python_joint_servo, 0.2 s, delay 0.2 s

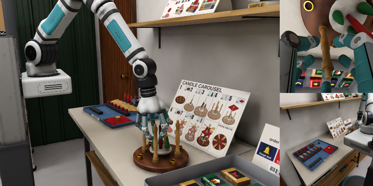R joints 53 39 104 4 28 -16, 407 -443 141, 11 -10 -99, 76 -64 15, 46, tips 0 -32 147, 30 -9 147, 18 25 147, -18 25 147, -29 -9 147. Torso joints 816. Base. Camera -14 -1262 506, 39 89 -22, 91 -41 -2
arm.servo_j([0.921, 0.683, 1.822, 0.065, 0.491, -0.275])
arm.gripper.move(0.046)
arm.move_thumb(0.000, -0.032, 0.147)
arm.move_index(0.030, -0.009, 0.147)
arm.move_middle(0.018, 0.025, 0.147)
arm.move_ring(-0.018, 0.025, 0.147)
arm.move_little(-0.029, -0.009, 0.147)
torso.move(0.816)
base.move(0.000, 0.000, 0.000)

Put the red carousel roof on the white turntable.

arm.servo_j([0.921, 0.660, 1.825, 0.063, 0.511, -0.272])
arm.gripper.move(0.048)
arm.move_middle(0.019, 0.026, 0.147)
arm.move_ring(-0.019, 0.026, 0.147)
arm.move_little(-0.031, -0.010, 0.147)
